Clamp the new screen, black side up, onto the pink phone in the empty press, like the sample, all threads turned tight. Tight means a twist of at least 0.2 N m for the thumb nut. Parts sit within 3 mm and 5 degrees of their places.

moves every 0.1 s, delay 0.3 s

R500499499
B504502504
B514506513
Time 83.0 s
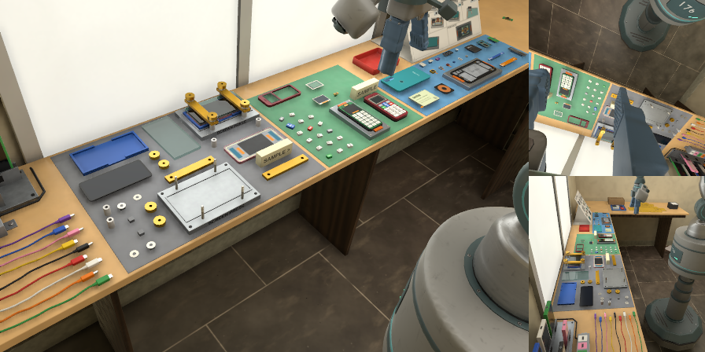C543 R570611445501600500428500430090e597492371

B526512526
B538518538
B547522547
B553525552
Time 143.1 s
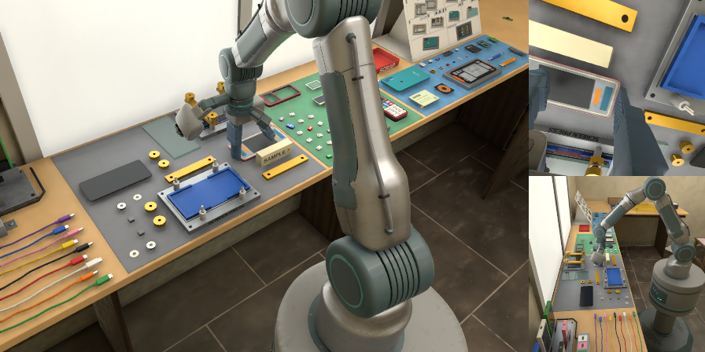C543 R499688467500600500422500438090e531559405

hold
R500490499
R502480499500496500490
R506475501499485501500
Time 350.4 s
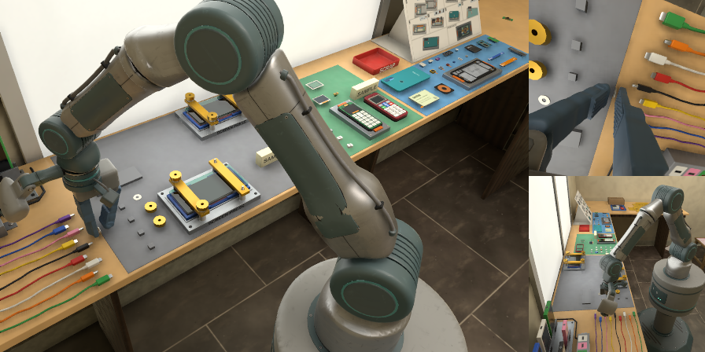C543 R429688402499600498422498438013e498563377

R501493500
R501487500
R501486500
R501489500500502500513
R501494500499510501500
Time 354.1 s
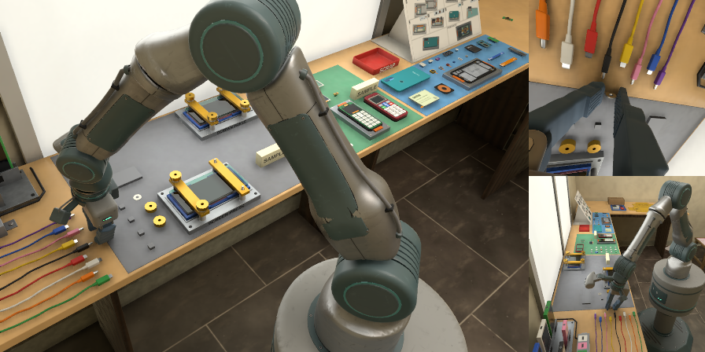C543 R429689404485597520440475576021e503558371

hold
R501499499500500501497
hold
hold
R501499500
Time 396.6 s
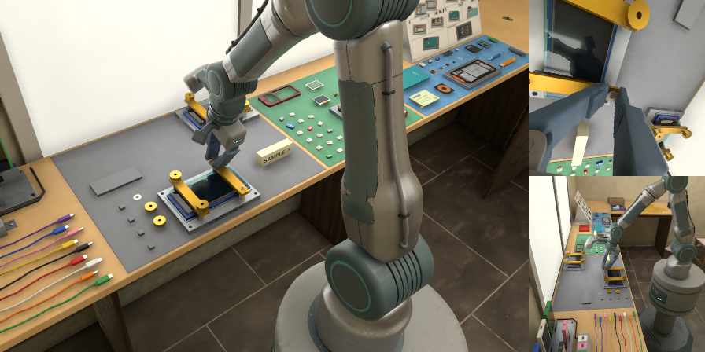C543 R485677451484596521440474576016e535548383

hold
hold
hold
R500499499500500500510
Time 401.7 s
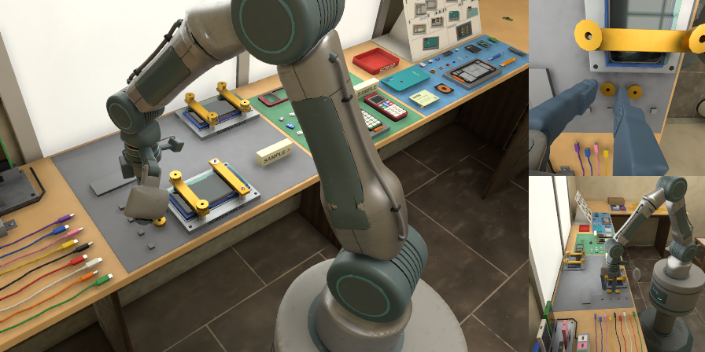C543 R455683416501600499539499408031e515554380

R501508499
R501508499
R500506499
R500504499
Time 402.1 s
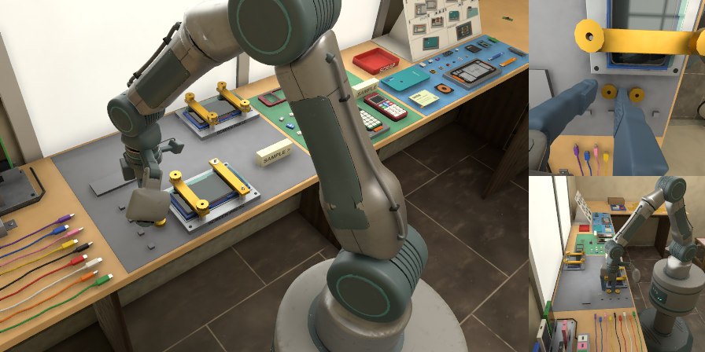C543 R455686416501600500540500408031e514554380

R501502499
R501501500
R501501500
hold
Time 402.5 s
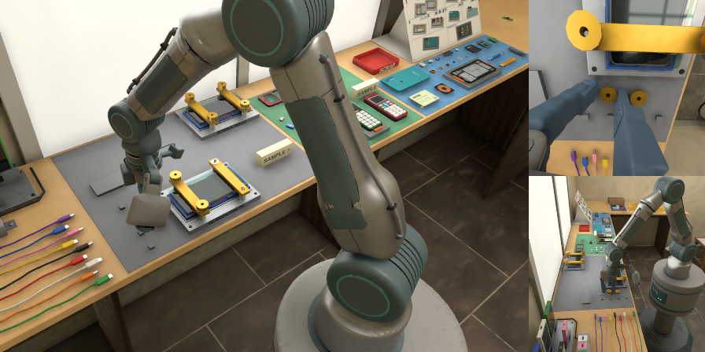C543 R455688416501600500540500408031e512556381

R500499500
R500499501500500501484
hold
R501499500500500500500
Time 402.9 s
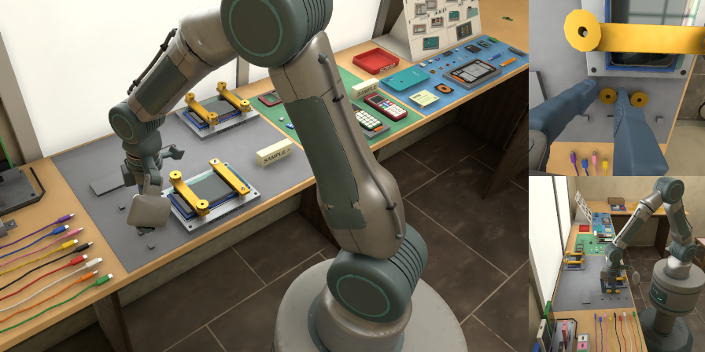C543 R455689416501600500540500408031e512556381

hold
hold
hold
R501490499500500500490
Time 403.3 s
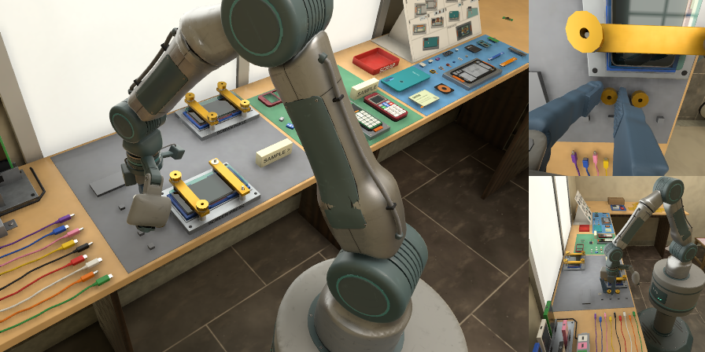C543 R455689417500600500540499408023e512556382

R502480500
R505468503500496500500
R510462508500489500500
R519467516500479500500
R528478524500470500500
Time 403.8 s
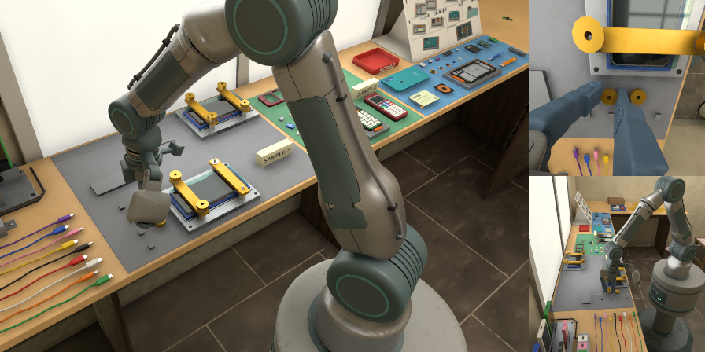C543 R455687416500600500540499408023e514555380

R532489529500465500500
R533496529501464500500
R533499529501464499500
R533499528501464499500
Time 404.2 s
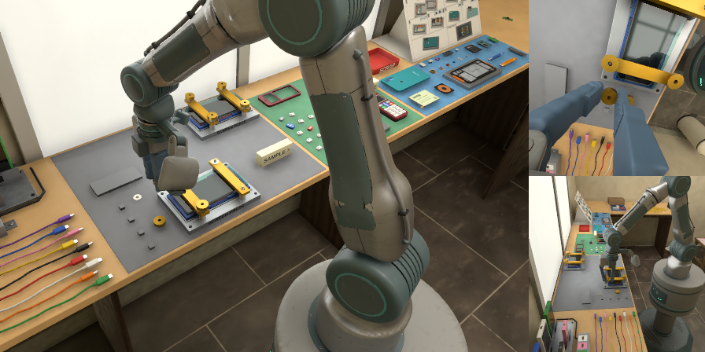C543 R461673422500600499560499420023e524550379

R533499529501463499500
R532500528501464500500
R529504525501469500500
R524507520501474500500
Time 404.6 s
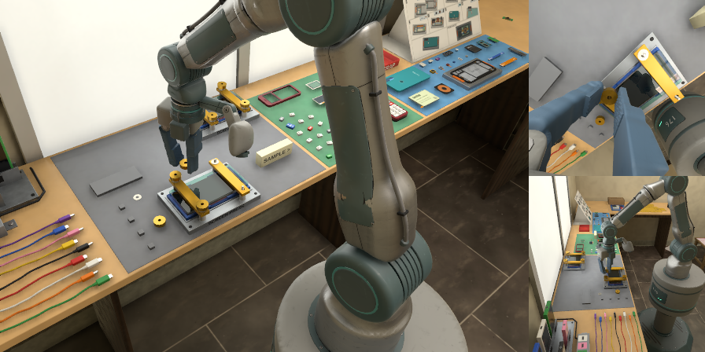C543 R476671437500600498595499469023e529549383

R515506512501483499500
R508504506501491499500
hold
hold
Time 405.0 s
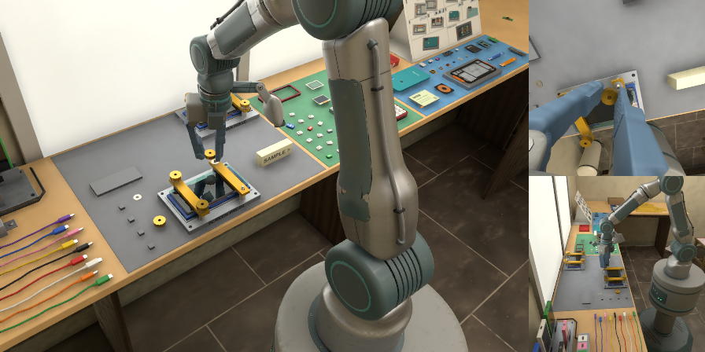C543 R487673447500600498599500512023e532550388

hold
hold
R500499499
hold
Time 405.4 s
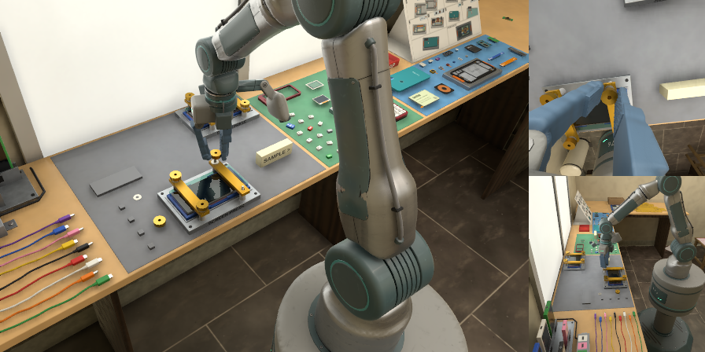C543 R489675450501600499597499524023e532551389

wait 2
R500499499
R499500499
R499501499
R499501498
R500501498
R501502499
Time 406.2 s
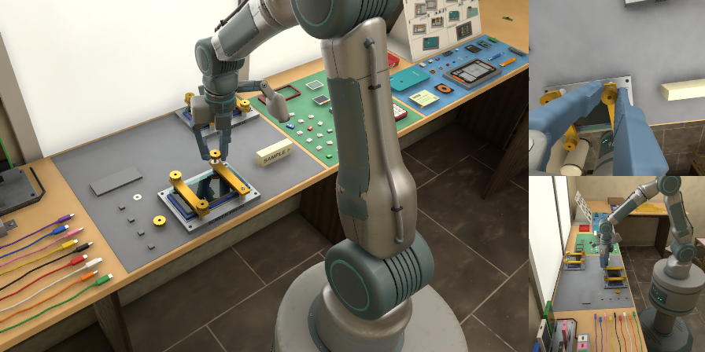C543 R489675450501600499597499524023e532551390

R501502499
R500501499
hold
hold
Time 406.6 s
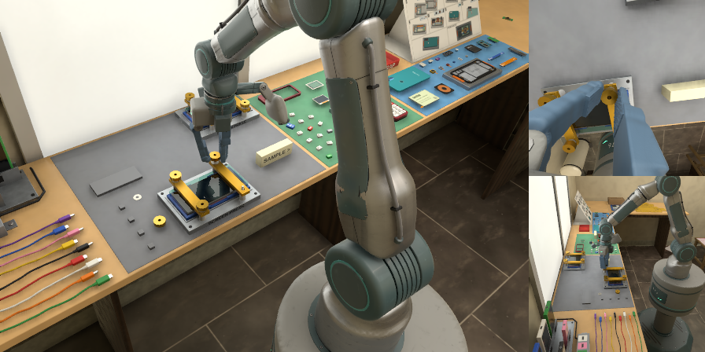C543 R489676450501600499597499524023e531551390

R500499498500517501500
R500499496501535501500
R499499494501548500500
R498499494500556500500
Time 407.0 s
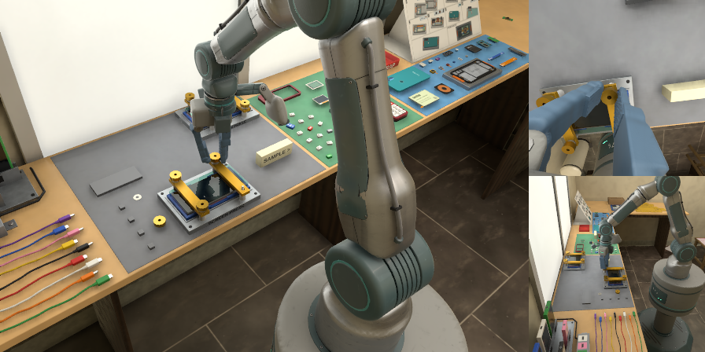C543 R489677450501600499598499521023e531551390

R497499494500559501500
R496499494500559501500
R495499495500559501500
R495499496500559501500
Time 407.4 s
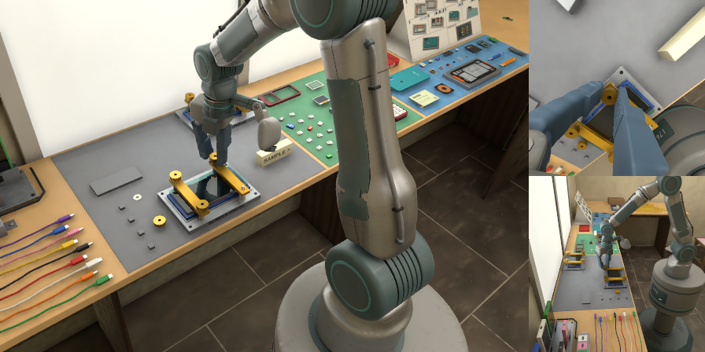C543 R489677448501600500591499459023e531551389

R494499497500559501500
R494499498500559501500
R494499500501559501500
R495499501501559500500
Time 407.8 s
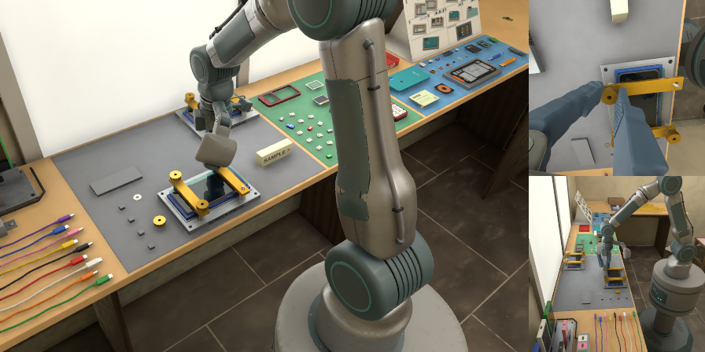C543 R487677447501600499526499403023e531551389

R495499502501559500500
R496499503501558500500
R497499504501558500500
R498499504501559500500
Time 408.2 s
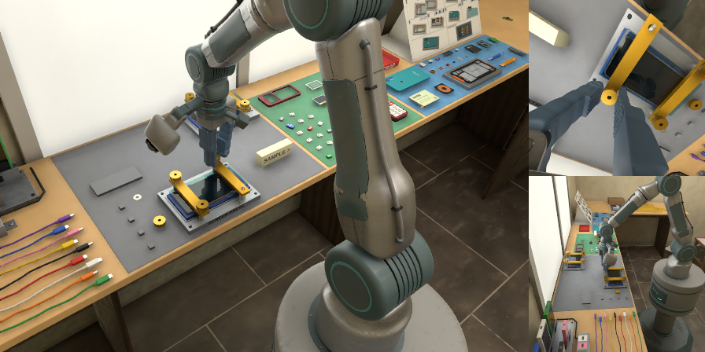C543 R485677447501600499441500419023e530551389

R500499504501559500500
R501499504501559500500
R502499504500559499500
R503499503500559499500
